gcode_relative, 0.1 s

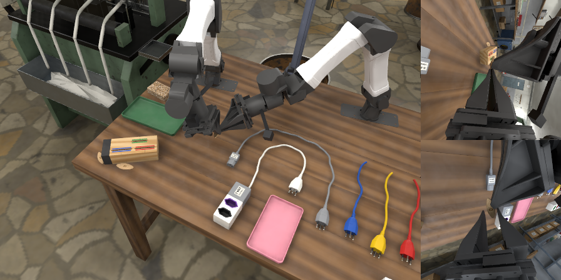R 436 -172 986, 10 41 -90, -11 91 40, 25. L 418 -156 982, 48 -81 -35, -2 -41 91, 3. Camera 1020 6 1647, -62 -21 -75, -32 95 0

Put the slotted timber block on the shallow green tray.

T1 G91 G1 X6.7 Y-1.6 Z1.4 A-0.1 B0.1 C-0.6 S30.0
T2 G91 G1 X-4.5 Y11.7 Z0.5 A-0.2 B1.5 C0.7 S0.0
